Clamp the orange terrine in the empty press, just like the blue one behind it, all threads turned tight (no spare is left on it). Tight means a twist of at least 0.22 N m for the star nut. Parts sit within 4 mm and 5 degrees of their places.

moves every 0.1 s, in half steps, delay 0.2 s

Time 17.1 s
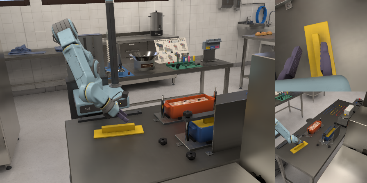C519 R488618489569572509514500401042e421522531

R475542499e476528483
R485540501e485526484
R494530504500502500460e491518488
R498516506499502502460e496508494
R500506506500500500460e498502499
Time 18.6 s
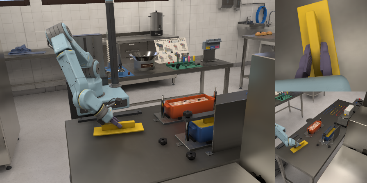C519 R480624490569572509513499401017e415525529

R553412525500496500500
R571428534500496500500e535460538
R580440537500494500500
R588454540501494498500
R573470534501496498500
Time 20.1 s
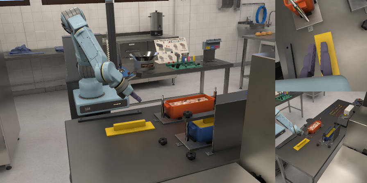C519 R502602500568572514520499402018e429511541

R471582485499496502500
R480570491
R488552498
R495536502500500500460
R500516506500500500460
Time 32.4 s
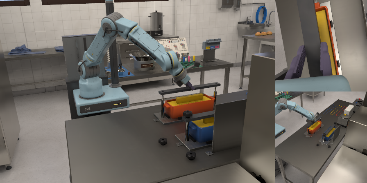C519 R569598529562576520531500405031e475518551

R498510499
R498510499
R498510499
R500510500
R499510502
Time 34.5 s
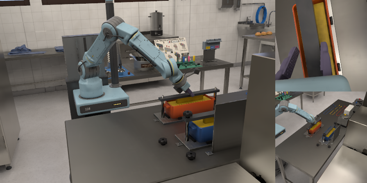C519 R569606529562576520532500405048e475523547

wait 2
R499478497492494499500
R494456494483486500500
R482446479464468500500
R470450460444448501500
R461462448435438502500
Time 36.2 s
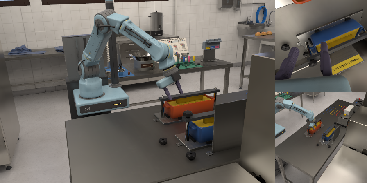C519 R548594501538591483585473545048e467514551

R470512460454428534500
R470514460456428540500e499506491
R468514459457428542500
R468516459460428545500
R468516459462430548500
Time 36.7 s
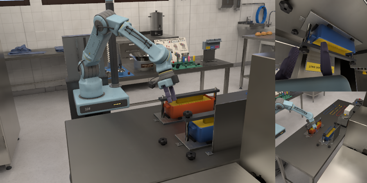C519 R540598490525590465537524590048e466515549

R468518459465432551500
R466518458466432554500
R467520456469434557500
R467522456471436558500
R466526454474436561500
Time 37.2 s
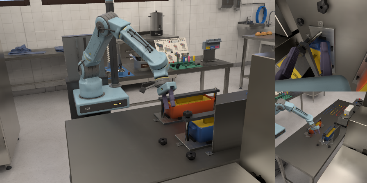C519 R531602479512584448459552575048e468517548

R466528454475438563500
R462536451478440567500
R464542453482446564500
R472542465484460550500
R482538479489472536500
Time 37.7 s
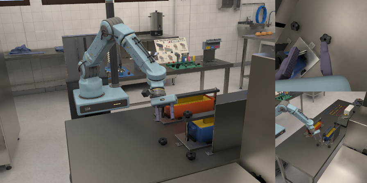C519 R521611466500574433405521524048e474522546

R494520492495486520500
R497506497
hold
hold
R503520499
R505540498
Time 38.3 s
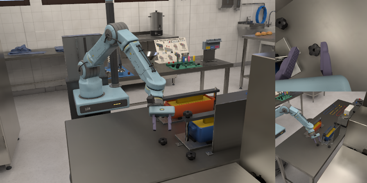C519 R518617462495569428400499506048e479528545

R506556496500498500500
R505556498
R504548499e512532485
R506534500500500500460
R504516499498500499460
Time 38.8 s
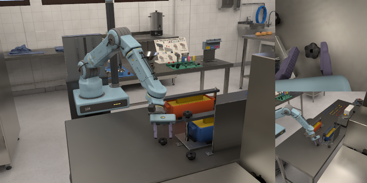C519 R519627461496569428400500505048e482535542

R506504500498500499460
R504500499500500500464
hold
hold
hold
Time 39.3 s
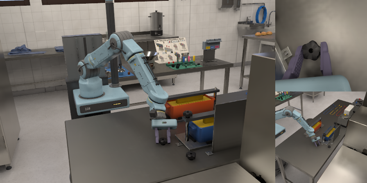C519 R521632461496568427400500505035e484538541

hold
hold
R500480511
R501460526500498500500
R505444553500494500500
R510440574500492500500
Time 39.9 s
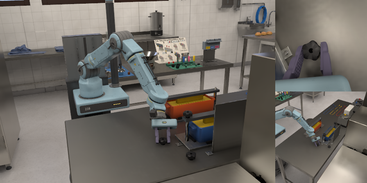C519 R520630462496569427400500505034e484537542

R511434587500490500500
R510434591500488500500
R508438590502486501500
R511438593502486501500
R511440593500486500500
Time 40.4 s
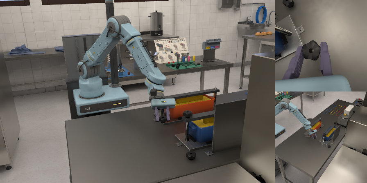C519 R523614481503568427400500497034e480519555

R511446593499486502500
R511452595499488502500
R509460593500492500500
R507482570500494500500
R506500549
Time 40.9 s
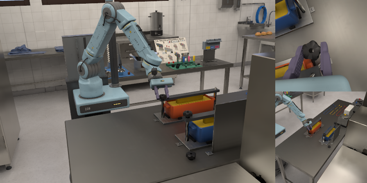C519 R526598507512568428401500483034e473503573

R503506522
R502502507
hold
hold
R500502500500498500500
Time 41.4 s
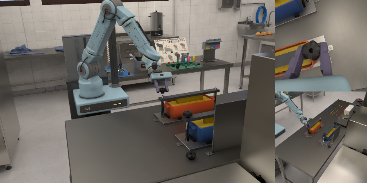C519 R527596518514568428402500481034e472500579

R500506500
R501508498
R503508499
R500508500
R500508500
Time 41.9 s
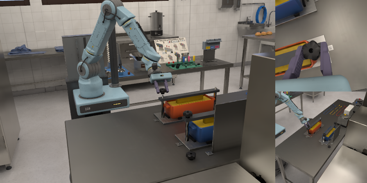C519 R527597518514568428402500480034e472500578

R500510500
R500510500
R500510500
R500510500
R500508500
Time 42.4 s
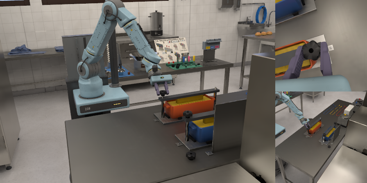C519 R527600518514568428402500480034e474501577

R500504500
hold
R500502500501500498500
hold
hold
R500502500501500498513
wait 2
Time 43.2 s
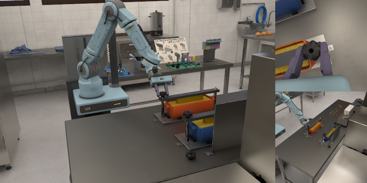C519 R527601518514568428402499480034e475502577

hold
R498500499510500501500e481498483
R491502501528500506500e458496462
R487502500542500508500e447498445
R494500500543500509500e449506435
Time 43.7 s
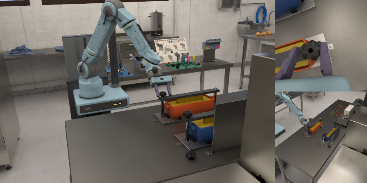C519 R527602518514572432402500480047e473502575

R501502503543500509500e452518426
R501502503545500510500
R499500504546500508500
R500500506548500509500
R502502505554500511500
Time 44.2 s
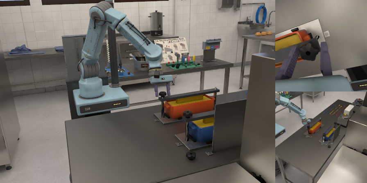C519 R525602519506594466402499480047e461505559

R505502504545498510460
R508500503524500504460
R506500502506500502460
R502500501500500500460
R500502500
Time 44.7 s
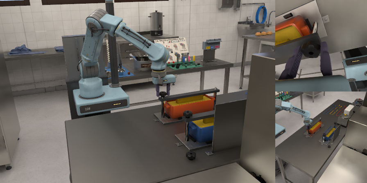C519 R527602520500600500402500480035e458514545

hold
hold
hold
hold
R500502506500542500500
R500502513500584500500e510488519
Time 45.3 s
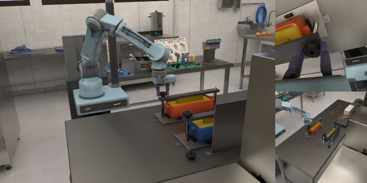C519 R527602520500600500402500479034e458514545

R503502516499602502500e515486524
R505502515500606500500
R508502513500608500500
R511502512499606502500
R514502509500606500500
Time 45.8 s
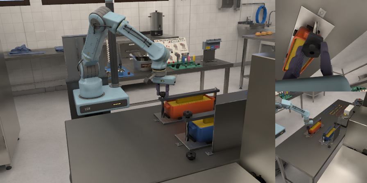C519 R527602523500600500417500556034e461511550

R517502506500610500500
R518502504500612500500
R517502500500610500500
R518502498500610500500
R517502493500614500500
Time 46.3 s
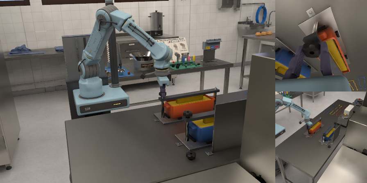C519 R531602525500600500504500600034e468509558

R514502490500616500500
R514502486500618500500
R510502484500614500500
R506502483500616500500
R502502482500618500500
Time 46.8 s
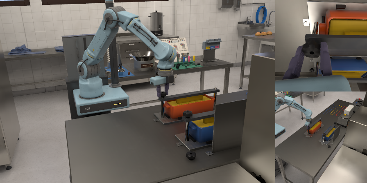C519 R535602523500600499590500544034e476510564

R498502482500616500500
R495502483500618500500
R491502484500618500500
R488502487500618500500
R486502491500618500500
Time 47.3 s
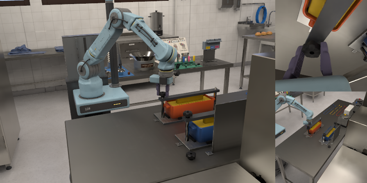C519 R534602518500600499581500441034e483512569

R485502495500618500500
R484502498500616500500
R483502500500618500500
R483502505500618500500
R487502508500612500500e517502529
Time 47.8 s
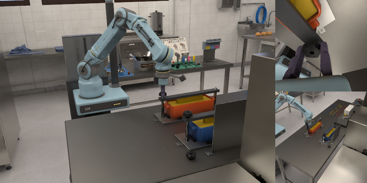C519 R530602517500600500485500401034e489513576

R491502507500590500500
R494502506500564500513
R499502504500532500500
hold
hold
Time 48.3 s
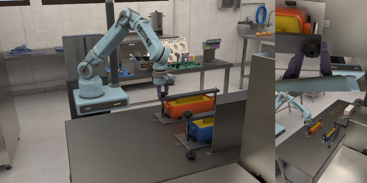C519 R527602518500600500418500443039e493514583

R503500499500488500500
R503500491500446500500
R508500484500404500500
R512500483500384500500
R519500490501382498500
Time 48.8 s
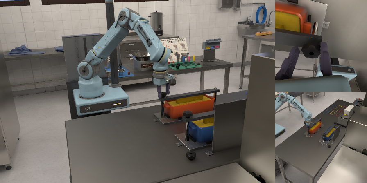C519 R528602517500600500434499425047e493514581

R522500497501384498500
R523498502500384500500
R521498506500384500500
R520500509500384500500
R516500514500386500500
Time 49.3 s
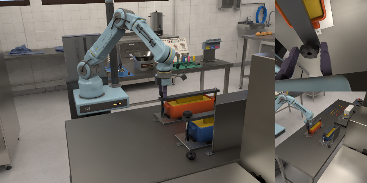C519 R533602516500600500536500407047e487513572

R512500519500384500500
R507500522500384500500
R505500523500384500500
R501500522500386500500
R495502520500386500500
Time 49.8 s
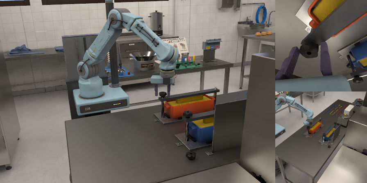C519 R536602520500600500599500489047e482512567

R489500519500384500500
R485500518500384500500
R482500515500382500500
R480500510500384500500
R479500505500386500500
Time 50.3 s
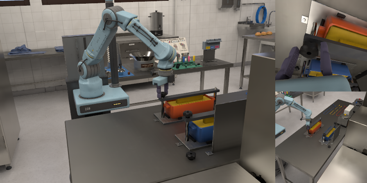C519 R534602525500600499557500582047e475510562

R478500501500394500500
R484500497500414500500
R489500494500438500460
R496500492500468500460
R500500494500490500460
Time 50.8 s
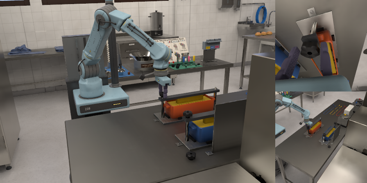C519 R529602526500600499467501594047e467509557

R503500497500498500464
hold
hold
R508500501500548500500
R516500503500596500500
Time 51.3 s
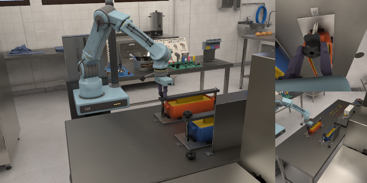C519 R529602525500600499458501591034e466509555

R519500500500614500500
R518500498500614500500
R517500493500614500500
R516500491501614498500
R513500488500614500500
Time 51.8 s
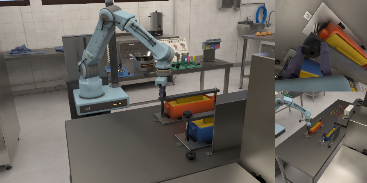C519 R533602525500600499543501590034e472509560

R510500484500612500500
R506500483500612500500e519508511
R504500482500614500500
R500500483500614500500
R495500483500614500500
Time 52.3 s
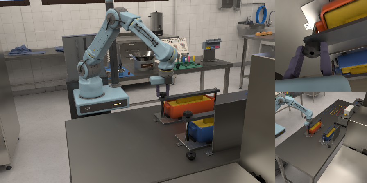C519 R535602521500600500600500507034e479511565

R493500485500612500500
R490500486500612500500
R487500489500612500500
R486500493500612500500
R484500497500614500500
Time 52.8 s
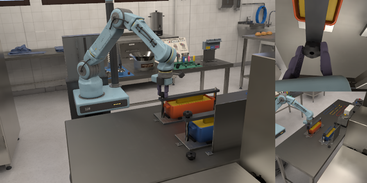C519 R533602517500600500555500416034e485512570

R484500498500614500500
R484500503500612500500
R485500507500614500500
R488500511500614500500
R490500511500608500500
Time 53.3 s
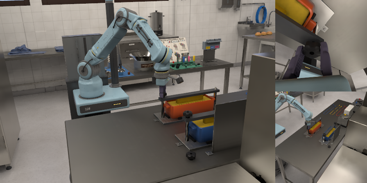C519 R529602517500600500454500411034e490513577

R493502513500590500500e533516539
R497500509500564500513e537522539
R498500506500536500500e525516526
hold
hold
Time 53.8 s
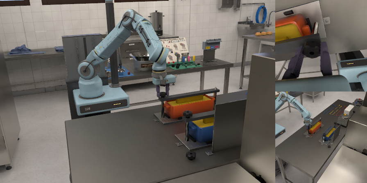C519 R527602520500600499404500472039e498516588

R502502501500490500500
R501502492500454500500
R502502484500412500500
R507500479500392500500
R512498483500390500500
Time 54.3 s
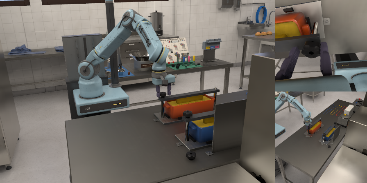C519 R527602519500600499412500452047e497516587

R517500489500390500500
R520500492500388500500
R520500497500388500500
R521500501500390500500
R521500507500390500500
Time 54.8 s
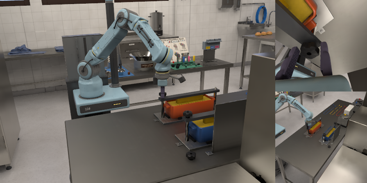C519 R531602515500600500497500400047e491514577

R519500511500392500500
R516500514500392500500
R513500517500390500500
R508498520500390500500
R505500521500390500500
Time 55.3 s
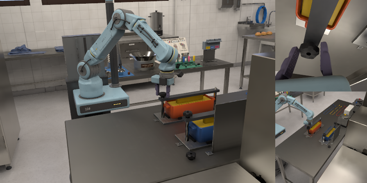C519 R536602518500600500584500446047e486513570

R499500521500390500500
R494502521500390500500
R491500520500388500500
R490500517500390500500
R486500514500390500500
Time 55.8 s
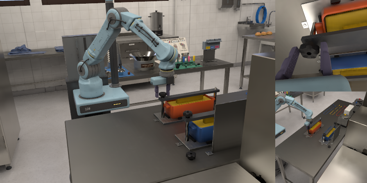C519 R536603523500600500590500544047e480511566

R481500510500390500500
R478500507500390500500
R478500503500390500500
R479500499500390500500
R480500495500392500500
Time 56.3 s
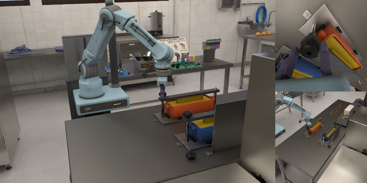C519 R531603526500600500508500600047e472509561

R486500493500412500500
R493500491500438500460
R499500491500466500460
R503500492500490500460
R503500497500498500462
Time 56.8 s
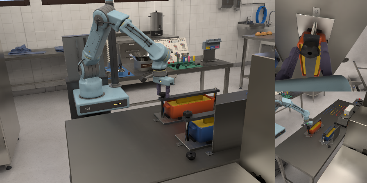C519 R528603525500600499434501576043e465509556

hold
hold
hold
hold
R508500503500548500500
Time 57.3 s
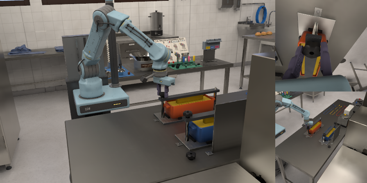C519 R528603524500600499433501574035e465509555

R513500507500594500500
R515500505500610500500
R516500502500612500500
R518500498500614500500
R517500495500614500500
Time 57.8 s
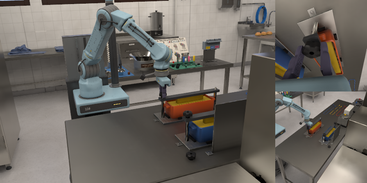C519 R530603525500600499491501600035e469509559

R516500491500610500500
R515500488500612500500
R511500487500612500500
R508500484500610500500
R504500482500612500500
